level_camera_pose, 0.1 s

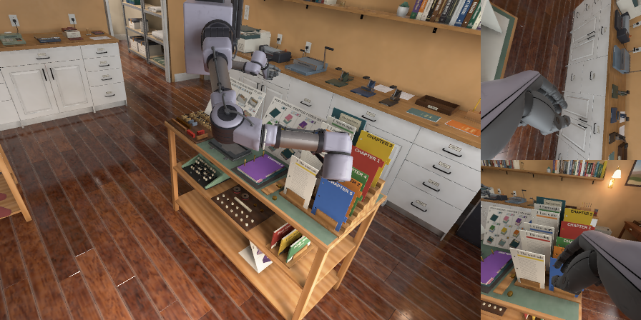R 330 560 769, -20 85 48, 79 -15 59, 13, tips 15 33 125, 22 61 125, 5 61 125, -11 40 66, -27 37 59. L 278 513 1761, 92 19 33, 35 -75 -56, 13, tips 15 -33 125, 22 -61 125, 5 -60 126, -11 -40 66, -27 -38 59. Base. Camera 867, 5 56 82, 100 -8 0
R582640442480585548579485559013t500500500i500500500m500500500r500500500l500500500 L569628690592519533535425444013t500500500i500500500m500500500r500500500l500500500 B500500500

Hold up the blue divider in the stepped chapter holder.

R588640443482585550580483558013t500499500i500499500 Li500501500r500500499
